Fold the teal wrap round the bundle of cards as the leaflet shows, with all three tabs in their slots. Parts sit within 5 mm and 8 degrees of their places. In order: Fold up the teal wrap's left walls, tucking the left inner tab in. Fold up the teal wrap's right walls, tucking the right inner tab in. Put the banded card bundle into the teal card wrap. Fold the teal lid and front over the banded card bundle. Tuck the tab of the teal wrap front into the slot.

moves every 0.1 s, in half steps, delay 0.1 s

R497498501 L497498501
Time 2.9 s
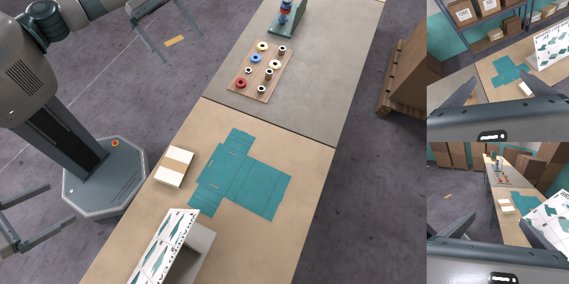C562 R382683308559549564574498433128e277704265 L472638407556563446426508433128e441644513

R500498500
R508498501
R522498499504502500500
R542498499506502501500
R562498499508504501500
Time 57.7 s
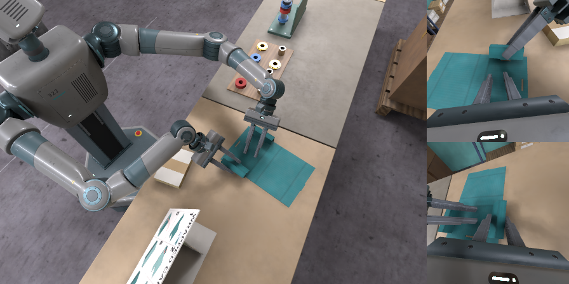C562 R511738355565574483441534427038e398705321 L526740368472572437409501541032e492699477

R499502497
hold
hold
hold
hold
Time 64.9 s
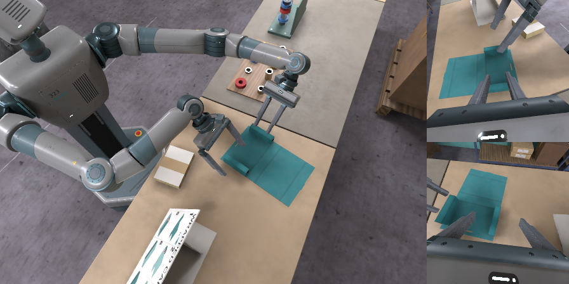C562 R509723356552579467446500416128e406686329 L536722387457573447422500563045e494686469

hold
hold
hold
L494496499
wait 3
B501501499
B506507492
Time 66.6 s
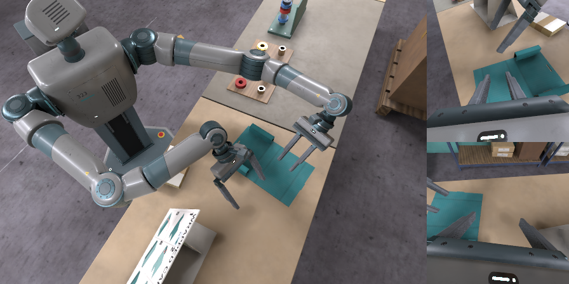C562 R522723323544579457430500428128e415686318 L555722348447573457437500577045e528686438

hold
hold
hold
hold
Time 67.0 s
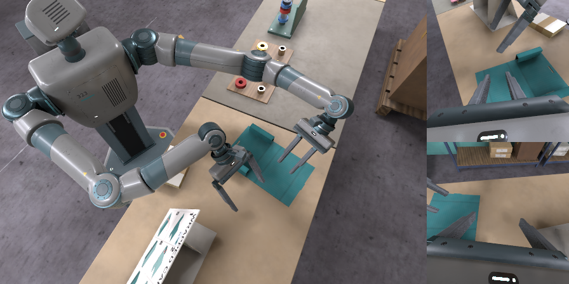C562 R521722322544579457429500429128e415686317 L554721347447573457437500578045e531686435

hold
hold
hold
hold
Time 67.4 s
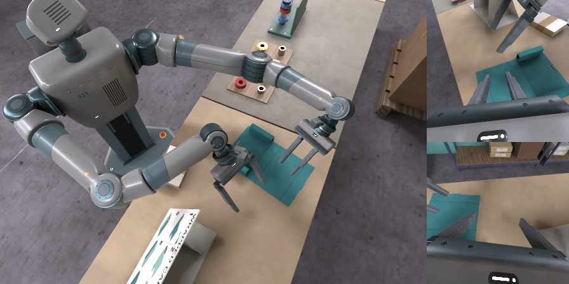C562 R522723322544579457429500429128e415686317 L555722346447573457437500578045e531686435

hold
hold
R492498503500496500500 L501498513501500498500
R485496509500490500500 L503496528502498496500
R475496517500482500500 L510496552504496495500
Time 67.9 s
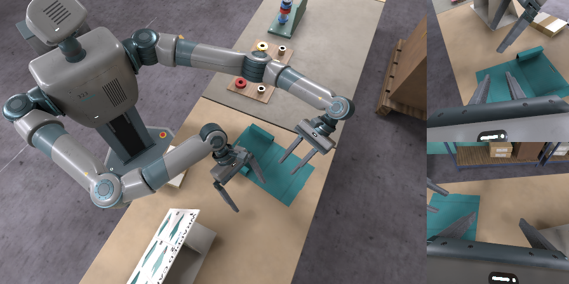C562 R522723322544579457430500429128e415686317 L555722347447573457437500578045e531686435

R465494524499472497500 L511496575504494495500
R454496530499464497500 L505496598504492495500
R445496535501456498500 L492496617504488495500
R439498539500452500500 L473496626503486497500
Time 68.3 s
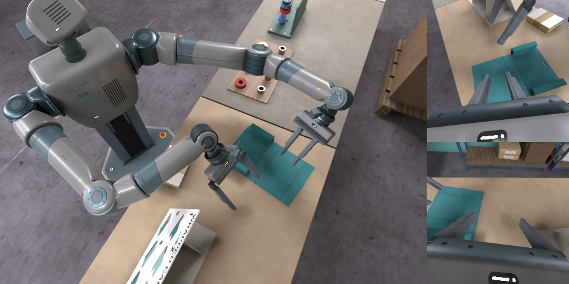C562 R517723325550578463440500420128e410688311 L557722357450575457435500576045e533687447

R437496538500450500500 L455496631503484499500
R436498537500448500500 L443496630500484500500
R435498535501448498500 L436496625500484500500
R434498536503448499500 L437496614499484502500
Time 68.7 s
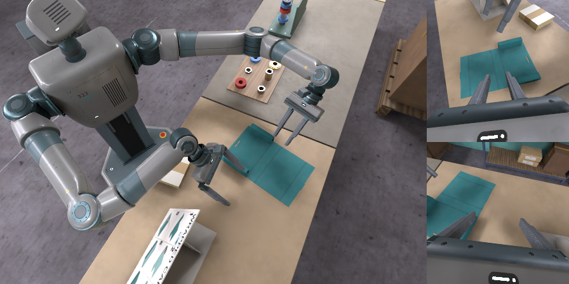C562 R508722331558578477463500407128e399690301 L552722377455577454429500570045e532689474

R434498536503450499500 L441496599499486502500
R432498536502450501500 L454496576501490503500
R433498534500450500500 L466496553
R431498533500448500500 L478498530
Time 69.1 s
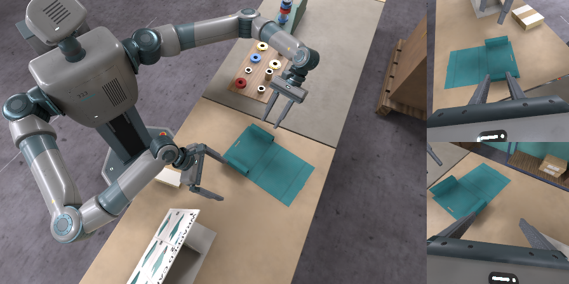C562 R498722337563578495491501400128e388693294 L543722394459577450423501564045e526687498

R432500531501448498500 L487498514500498500500
R429500532501448498500
R429498532501448498500
R427496531500448500500
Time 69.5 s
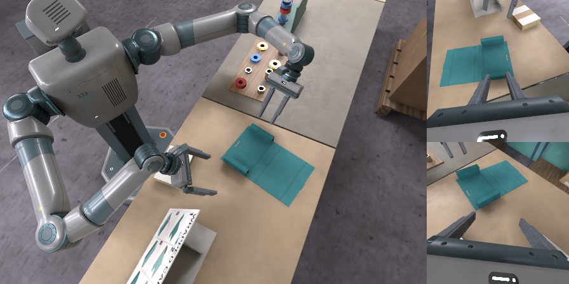C562 R486723343562577515523500403128e375696287 L541722398460577450422500563045e524685503

R427498531500450500500
R426498529502450501500
R426498529503450499500
R427498527501448498500
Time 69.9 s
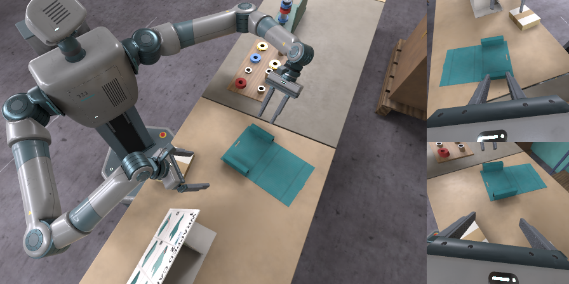C562 R475722347555577531549500413128e367698284 L541722398460577450422500563045e524685503

R425500526501448498500
R430504526500448500500
R432508525500448500500
R441514524500448500500
